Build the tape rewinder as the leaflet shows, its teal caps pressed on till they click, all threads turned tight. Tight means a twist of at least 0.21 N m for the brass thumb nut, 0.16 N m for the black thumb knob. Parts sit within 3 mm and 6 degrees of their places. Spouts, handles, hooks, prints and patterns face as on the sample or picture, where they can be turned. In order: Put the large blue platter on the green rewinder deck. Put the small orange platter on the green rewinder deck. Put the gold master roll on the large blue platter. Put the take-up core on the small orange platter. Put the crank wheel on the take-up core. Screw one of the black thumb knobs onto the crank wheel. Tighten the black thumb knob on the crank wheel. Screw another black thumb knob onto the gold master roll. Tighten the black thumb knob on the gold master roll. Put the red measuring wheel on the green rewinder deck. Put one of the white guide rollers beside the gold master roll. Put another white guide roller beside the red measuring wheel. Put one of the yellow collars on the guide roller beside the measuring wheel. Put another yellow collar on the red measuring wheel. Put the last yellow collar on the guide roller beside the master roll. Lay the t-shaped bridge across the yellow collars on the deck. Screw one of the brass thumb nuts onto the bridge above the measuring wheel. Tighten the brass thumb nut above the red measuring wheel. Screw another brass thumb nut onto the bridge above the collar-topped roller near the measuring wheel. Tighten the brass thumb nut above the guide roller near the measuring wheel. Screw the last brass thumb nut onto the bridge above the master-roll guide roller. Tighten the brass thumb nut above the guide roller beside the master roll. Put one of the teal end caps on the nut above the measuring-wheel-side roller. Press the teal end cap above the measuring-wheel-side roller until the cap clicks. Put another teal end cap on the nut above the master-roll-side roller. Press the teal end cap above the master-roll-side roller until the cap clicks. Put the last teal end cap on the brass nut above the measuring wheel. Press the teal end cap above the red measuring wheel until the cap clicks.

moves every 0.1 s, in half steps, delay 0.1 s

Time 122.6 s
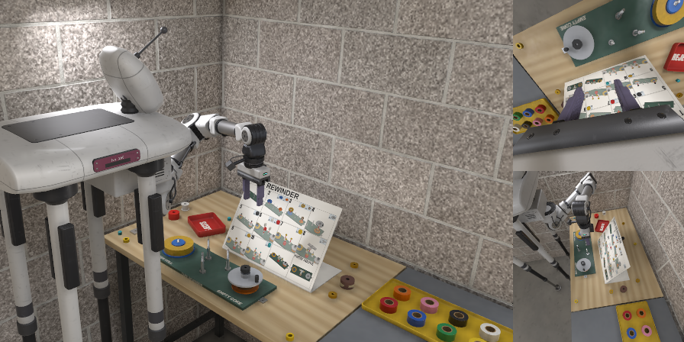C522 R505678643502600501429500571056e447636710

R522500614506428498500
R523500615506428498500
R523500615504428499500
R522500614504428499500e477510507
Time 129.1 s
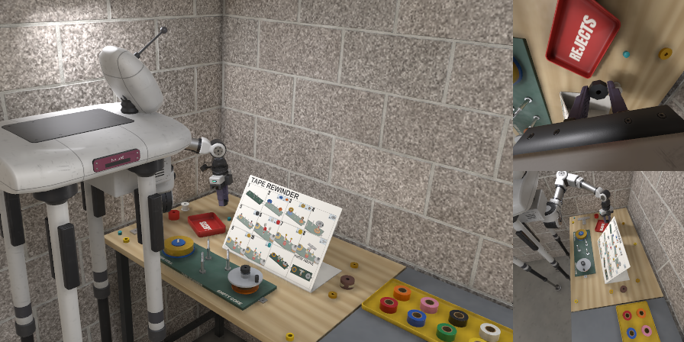C522 R475721724512599495535500593032e382646706

R500500500501500502500
hold
hold
hold
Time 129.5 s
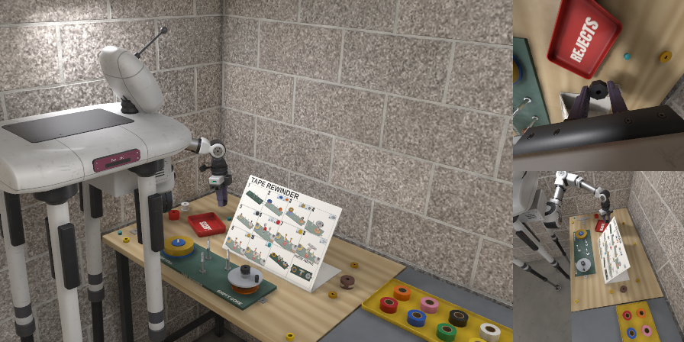C522 R475721724511599496535500594032e383645706

B497499500
B488498500
B475497500
B461495500
B450494500
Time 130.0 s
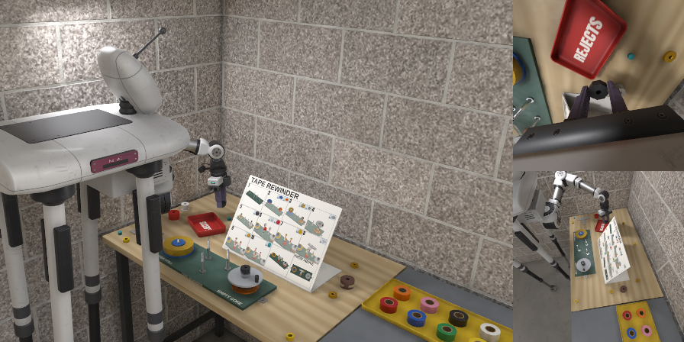C522 R471721720511599496535500593032e378645699

B441492500
B435492500
B432491500
B432491500
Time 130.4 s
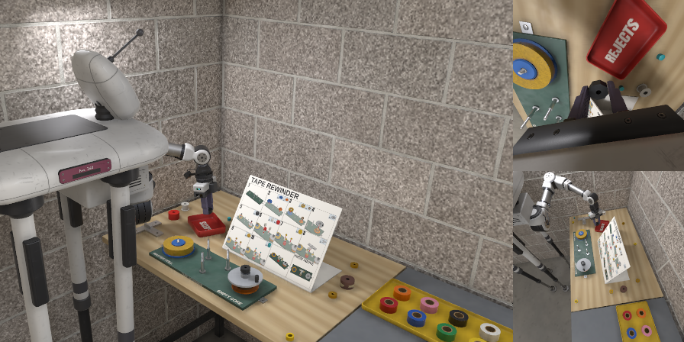C522 R457721700511599496535500594032e363645678

B436491501
B442492501
B451494500
B462495500
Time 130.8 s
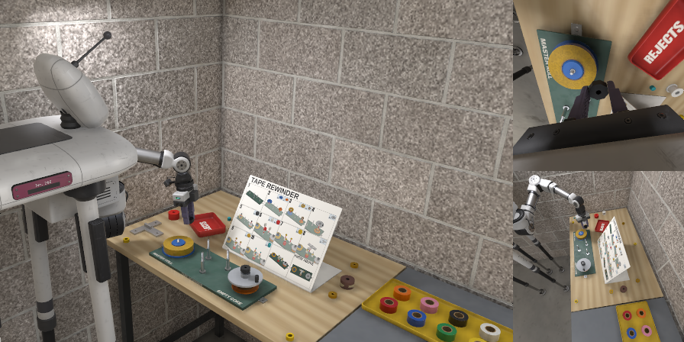C522 R444721681511599496535500594032e352645662

B475497500
B488498500
hold
hold
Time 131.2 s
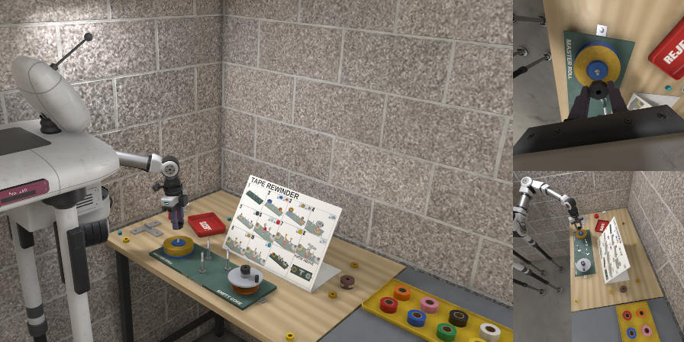C522 R437721671511599496535500594032e345645653

hold
hold
hold
hold
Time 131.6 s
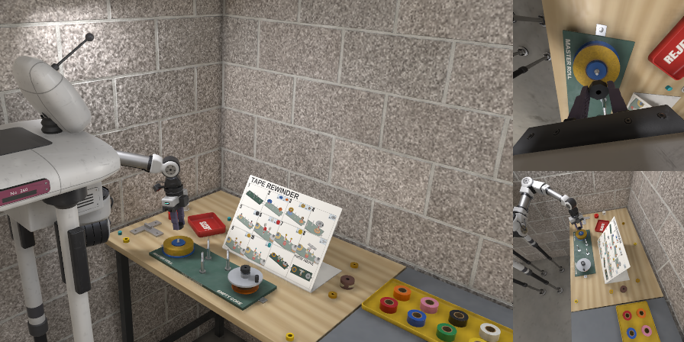C522 R438721672511599496535500594032e345645653

hold
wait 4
R498512501
R497524500
R496536501
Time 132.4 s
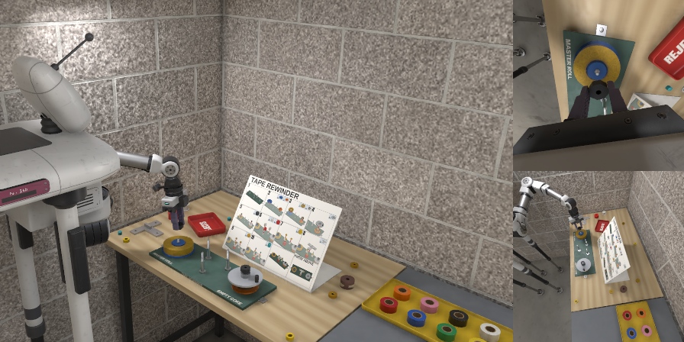C522 R437722672511599496535500594032e345645653

R496538501
R496538501
R498534501
R500530500
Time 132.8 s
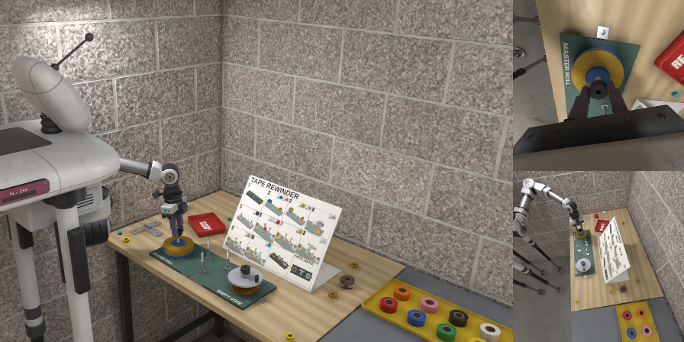C522 R437729672511599496535500594032e345649654

R500524500
hold
R500504500
hold
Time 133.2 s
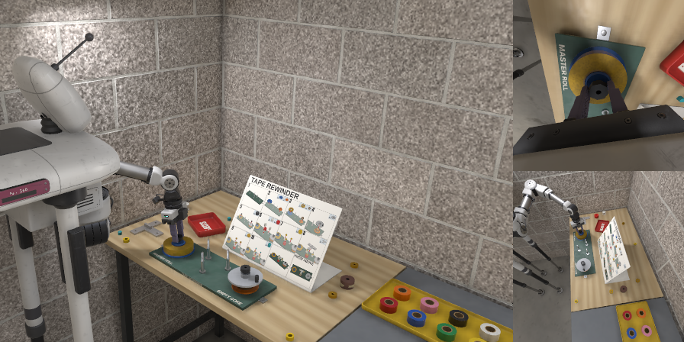C522 R437734672511599496535500594032e346651655

hold
R500502500500500500515
hold
hold
R500500500
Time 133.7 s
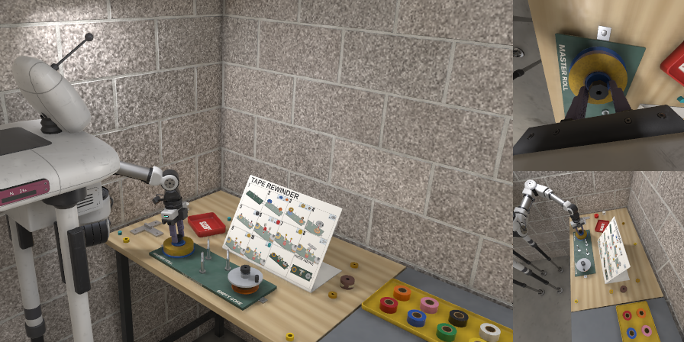C522 R437734672511599496535500594047e346651655

hold
hold
R500500500503500503500
R500500500504500510500
R500500500505500515500
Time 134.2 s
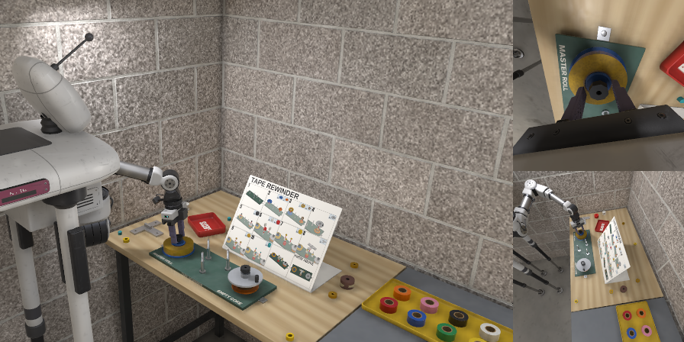C522 R437734672510599497535500594047e346650655

R500500500506500516500
R498500501506500513500
hold
hold
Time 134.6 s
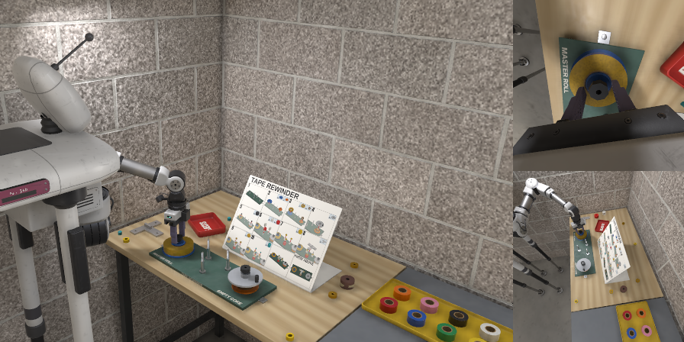C522 R436734672500600500535500594047e353646657

hold
R500500500500500500460
R500500500500500500460
R500500500500500500460
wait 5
R500500500500500500462
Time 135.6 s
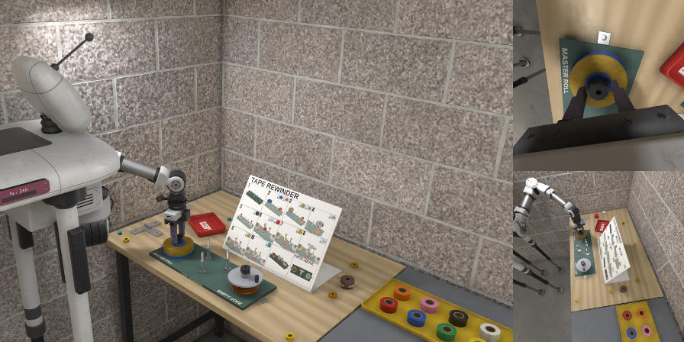C522 R436734672500600500535500594033e352646657

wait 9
R501500502
hold
hold
hold
R501502502
hold
hold
R501502502500538500500
